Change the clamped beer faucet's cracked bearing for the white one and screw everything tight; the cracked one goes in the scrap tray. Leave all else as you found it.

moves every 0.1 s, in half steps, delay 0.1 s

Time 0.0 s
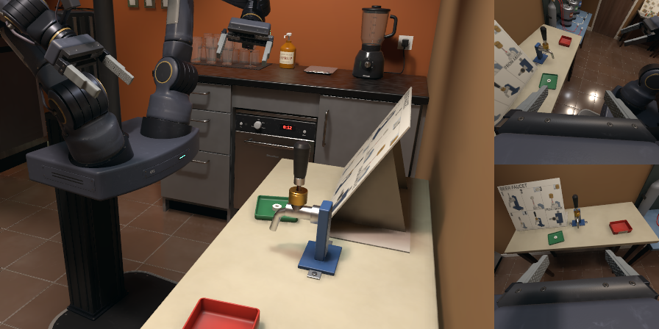C521 R435547474578558477469503405110e343512550 L497542545481558421402489515110e450487638

hold
B503497500
B509490500
B518480500
B527470500
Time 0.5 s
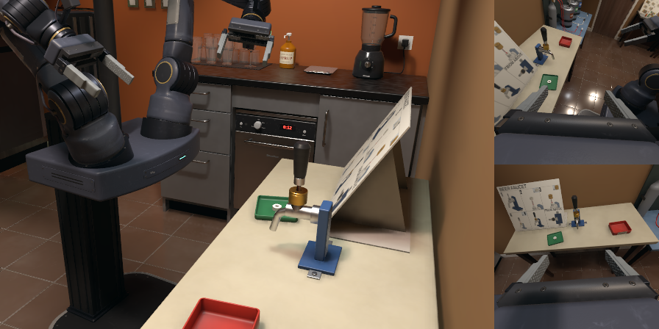C521 R436547472578558476469503405110e343512548 L498541543481558421402489515110e450487636

B535461500
B539456500
B542453500
B544451500
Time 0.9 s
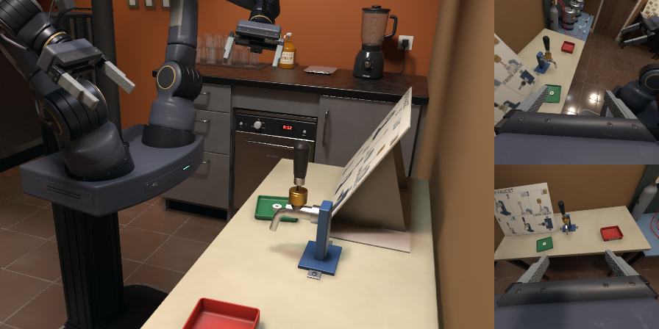C521 R441547450578558476469503405110e348512529 L504542521481558421402489515110e455487617

B543453499
B538457499
B533463500
B525473500
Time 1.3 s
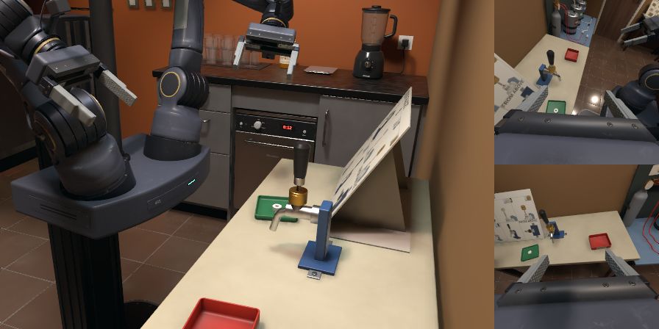C521 R447547425578558477469504405110e354512504 L510542496481558421402489515110e462487592

B516483500
hold
hold
hold
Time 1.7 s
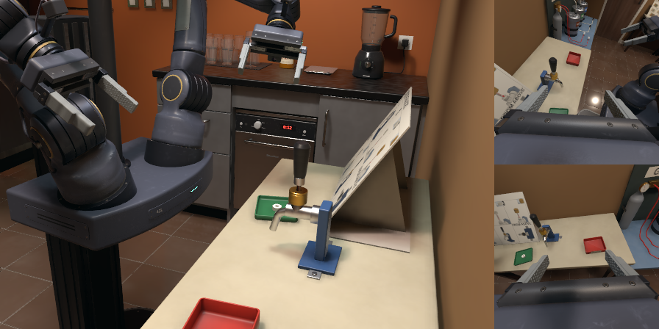C521 R450547417578558477469504405110e357512494 L512542488481559421402489515110e464487582

hold
hold
hold
hold
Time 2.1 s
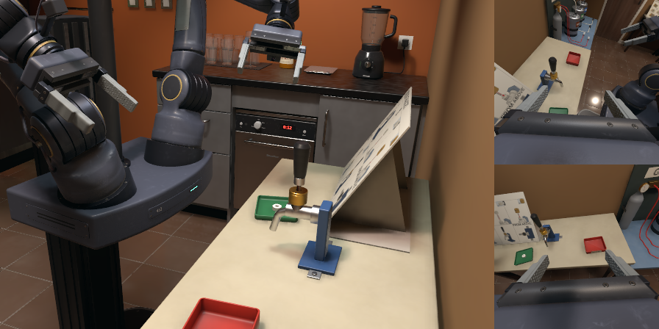C521 R449547418578558476469503405110e357512494 L512542489481558421402489515110e464487582

hold
E510503
E535509
E569517
E598524
E611527
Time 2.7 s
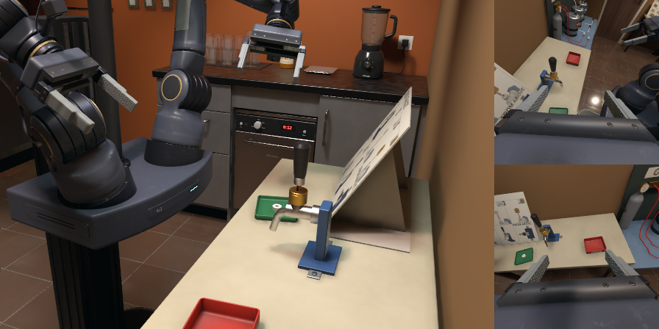C521 R449547418578558476469503405110e357512494 L512542489481558421402489515110e464487582

E603526
E576519
hold
hold
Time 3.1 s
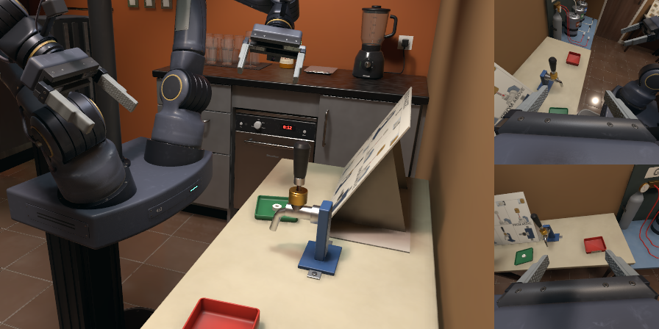C521 R449547418578558476469503405110e357512494 L512542489481558421402489515110e464487582

hold
hold
hold
hold
L502500499500502497500
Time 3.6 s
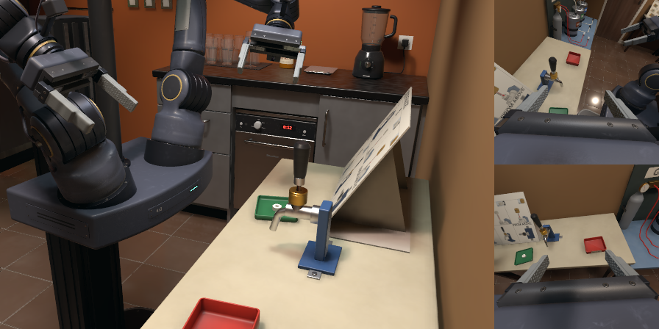C521 R449547418578558476469503405110e357512494 L512542489481558421402489515110e464487582

L507500492500516483500
L514502485499534466460
L523506473499556448460
L528508467498570437460
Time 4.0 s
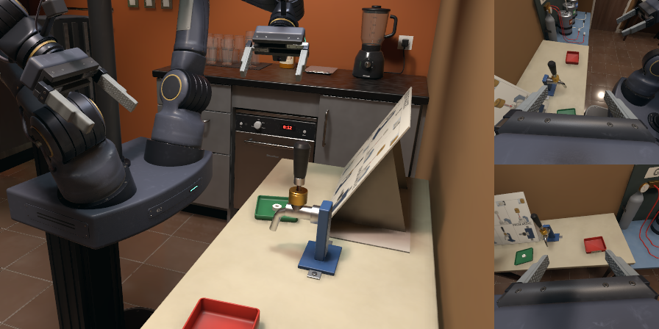C521 R449547418578558476469503405110e357512494 L514542487478561424405505531110e467486580

L530510463496582428500
L529512461494584428500
L527516460492588429461
L525518459492592429500
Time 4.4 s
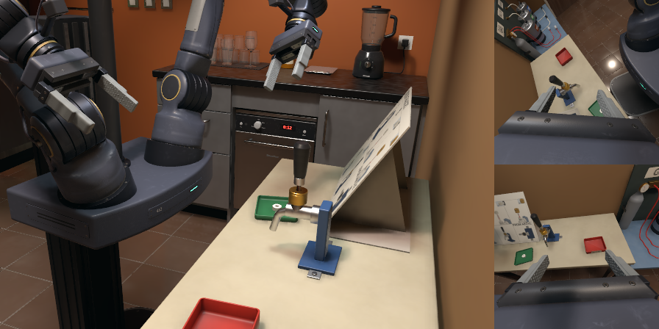C521 R449547418578558476469503405110e357512494 L520544479471572437451546574073e481485571

L522518459492596432500
L521518457490596436500
L519518459491600437500
L515518459492598442500
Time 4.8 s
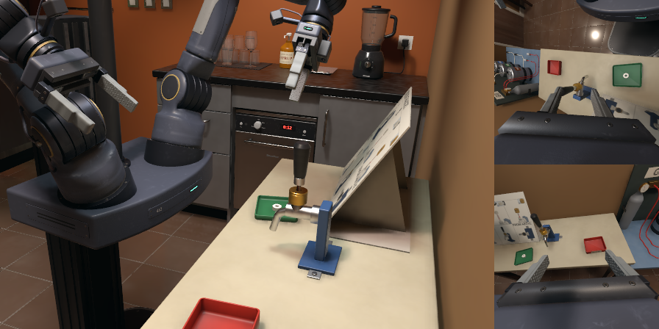C521 R449547418578558476469503405110e357512494 L525548470469582452532556576055e492487559

L512518459491602444500
L512520459493602448500
L510518460494606452500
L507518460495608454500
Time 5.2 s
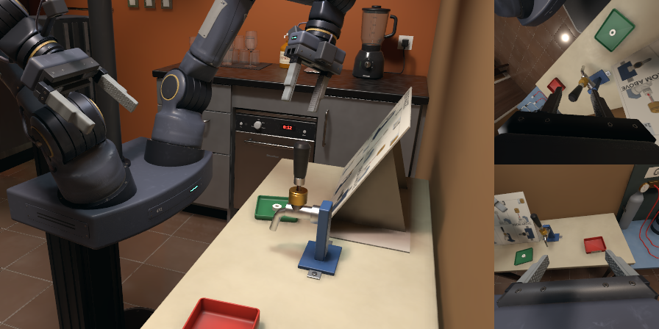C521 R450547418578558476469503405110e357512494 L527552462474591468590535526055e501491548

L506518461496608458500
L502516459499610461500
L500516460501610464500
L499514461502610466500
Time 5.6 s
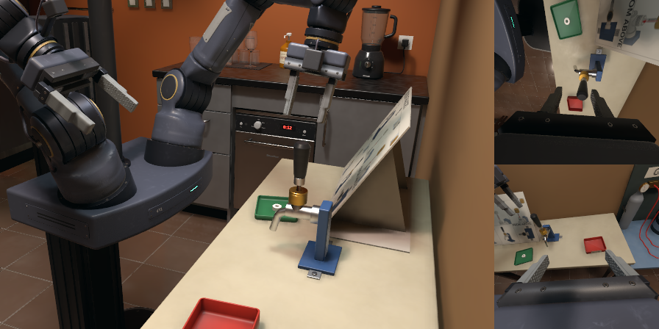C521 R450547418578558476469503405110e357512494 L528556453483597484587508452055e507496536

L497514462506610471500
L495514464508610474500
L496518471507604480500
L497522480505596486500
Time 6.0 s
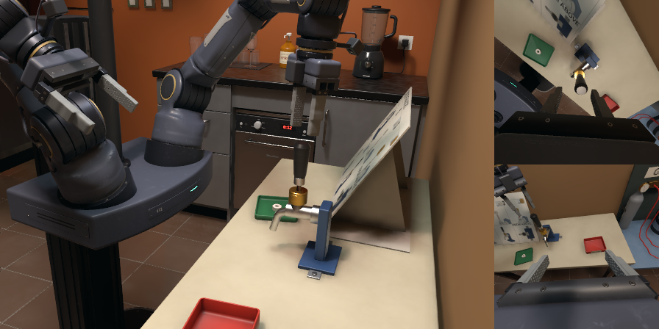C521 R450547417578558476469503405110e357512494 L528559445495600497528498404055e509501524

L497526490501588492500
L498530494501580494500
L499528498500568497500
L498524501500556500500
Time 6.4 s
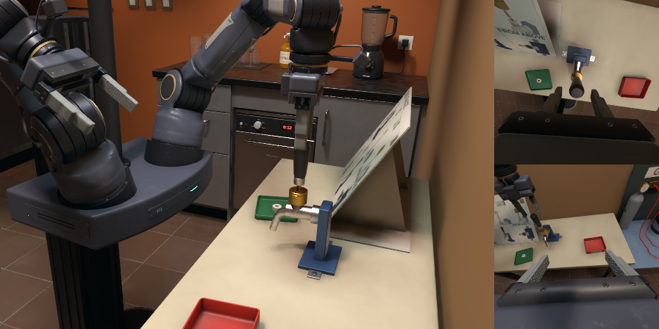C521 R450547418578558476469503405110e357512494 L527565443500600500467500405055e511505519

L500520503500546500500
L498518501500540500500
L498518501500536500500
L500514503500532500500
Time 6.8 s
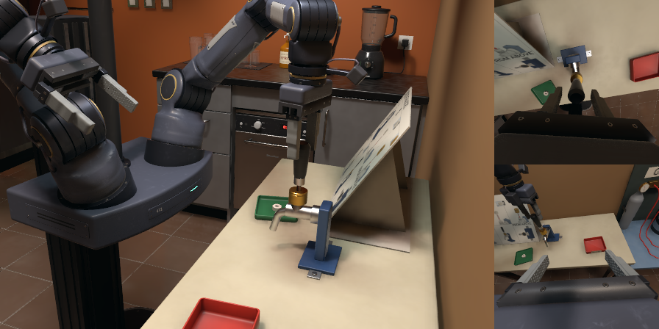C521 R450547417578558476469503405110e357512494 L527569442500600500439500421055e514507519

L500508503498522501500
L498502501
hold
hold
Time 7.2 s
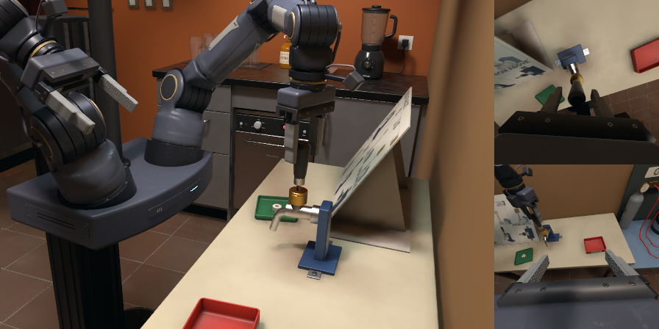C521 R450547417578558476469503405110e357512494 L527571443500600500429500430055e515508520

hold
hold
L498498504
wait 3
L500498503500500500467
hold
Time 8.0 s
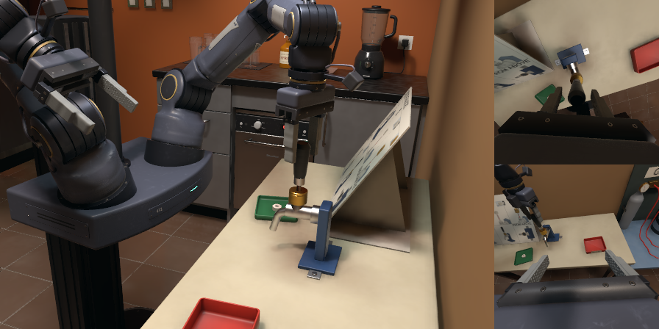C521 R450547417578558476469503405110e357512494 L527571443500600500429500429055e515508520

hold
hold
hold
hold
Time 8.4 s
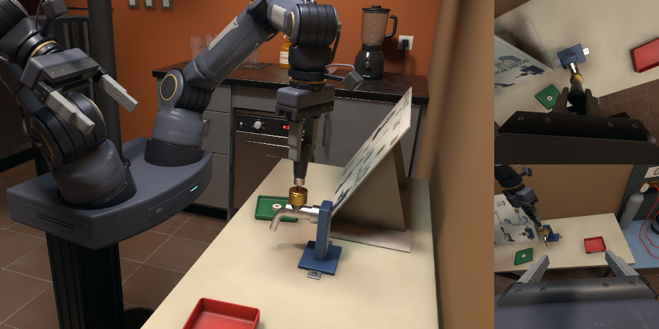C521 R449547417578558476469503405110e357512494 L527571443500600500429500429030e515508520

L500500503502476499500
L500500503502432499500
L500498503500396500490
L500498503502384499500
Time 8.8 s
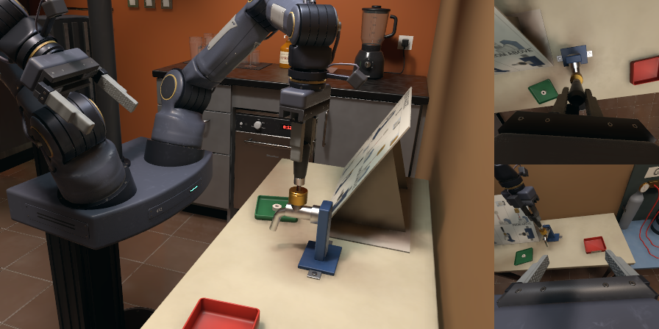C521 R449547417578558476469503405110e357512494 L527571443500600500453500412030e514507520

L500498503502382499500
L500500503502384499500
L500500503502384499500
L500500503502382499500
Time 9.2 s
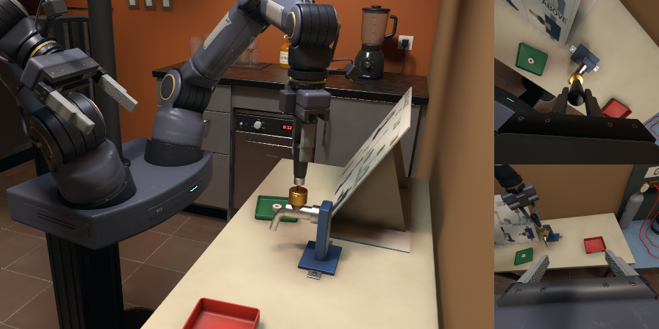C521 R449547417578558476469503405110e357512494 L527571443500600500534500406030e510504519

L500500503502384499500
L500500503500382500500
L500500503500386500500
L500500503500384500500
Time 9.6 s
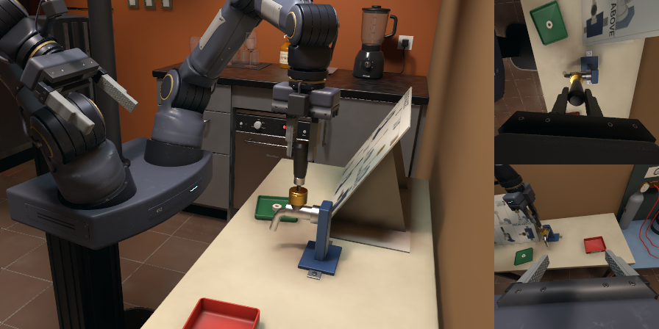C521 R449547417578558476469503405110e357512494 L527571443500600500592500461030e505501517

L500500503500384500500
L500498503500382500500
L500498503500382500500
L500498503500386500500
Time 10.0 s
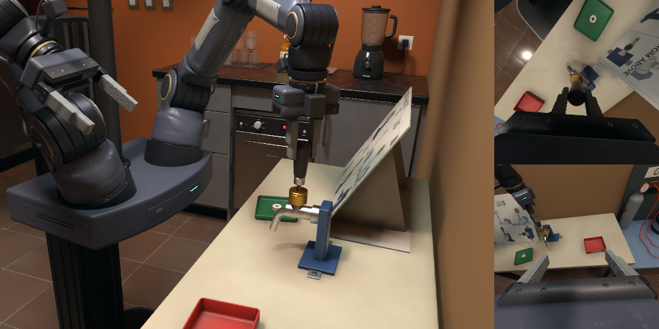C521 R449547417578558476469503405110e357512494 L527571443500600500591500542030e500499515

L500500503500384500500
L500500503500382500500
L500500503500384500500
L500500503500384500500
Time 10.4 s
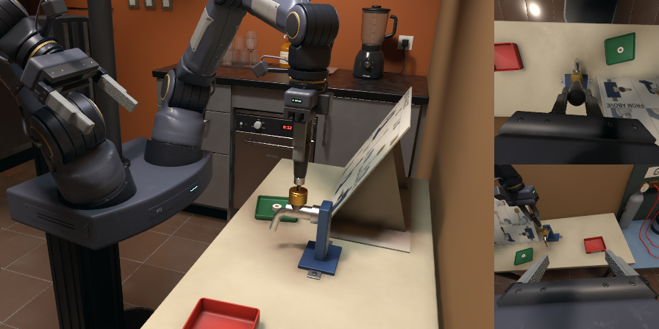C521 R449547417578558476469503405110e357512494 L527571443500600500531500595030e495497513

L500500503500382500500
L500500503500382500500
L500500503500384500500
L500500503500384500500
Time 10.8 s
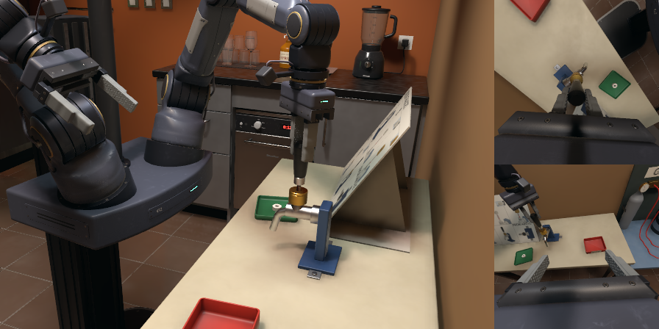C521 R449547417578558476469503405110e357512494 L527571443500600500450500587030e490496510

L500500503502386499500
L500500503502382499500
L500500503500384500500
L500500503500384500500
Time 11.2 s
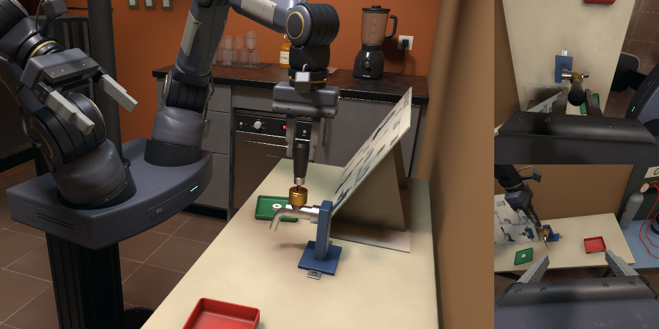C521 R449547417578558476469503405110e357512494 L527571443500600500402500522030e484496506

L500498503500410500511
L500498503500452500500
hold
hold
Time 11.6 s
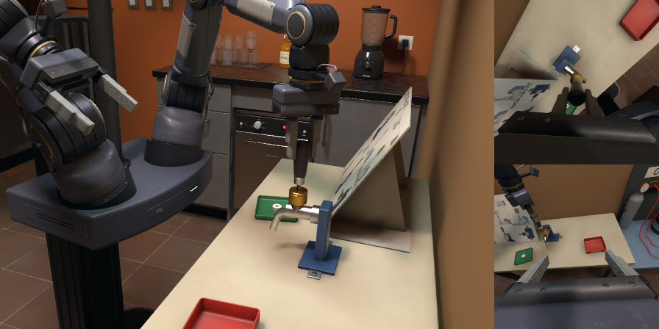C521 R449547417578558476469503405110e357512494 L527571443500600500404500470030e480497504

hold
L500500500500500500500
hold
L500500503
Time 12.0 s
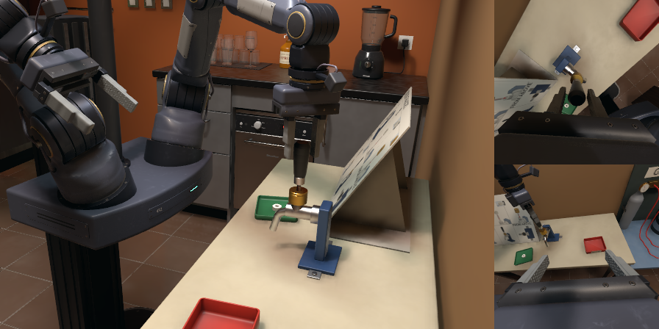C521 R449547417578558476469503405110e357512494 L527571443500600500404500470041e480497504

hold
L500498503
hold
L498498501500524500500
L500500503500568500500
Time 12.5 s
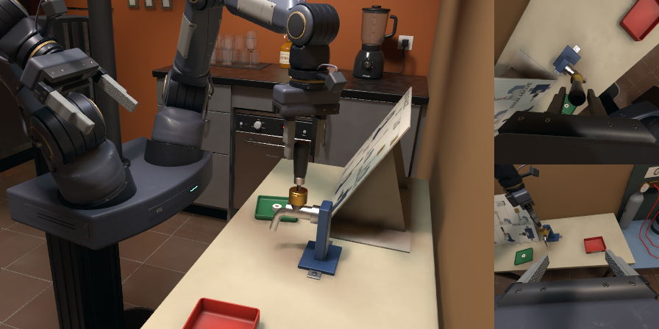C521 R449547417578558476469503405110e357512494 L527571443500600500404500470041e480497504

L500500503500602500500
L500498503500616500500
L498498501500614500500
L500498503500616500500
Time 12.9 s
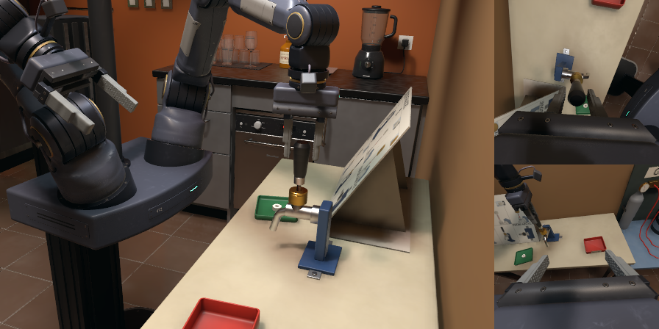C521 R449547417578558476469503405110e357512494 L527571443500600500405500531041e484496506

L500500503498616501500
L501498502498616501500
L501498502500614500500
L498498501500616500500
